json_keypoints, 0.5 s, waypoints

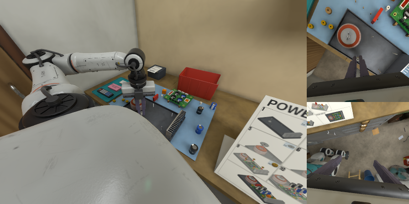R 275 -416 216, 0 0 -100, 0 -100 0, 128. L 251 395 58, 0 0 -100, 90 -44 0, 11. Base. Head 58 42. Camera 115 71 440, 40 63 -67, 84 -54 0
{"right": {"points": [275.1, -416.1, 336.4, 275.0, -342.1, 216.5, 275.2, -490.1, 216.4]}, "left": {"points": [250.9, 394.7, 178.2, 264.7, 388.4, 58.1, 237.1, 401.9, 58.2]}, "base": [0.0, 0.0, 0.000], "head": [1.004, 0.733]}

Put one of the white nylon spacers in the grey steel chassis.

{"left": {"points": [250.8, 394.5, 150.2, 260.1, 390.7, 30.1, 241.7, 399.6, 30.2]}, "head": [1.002, 0.733]}
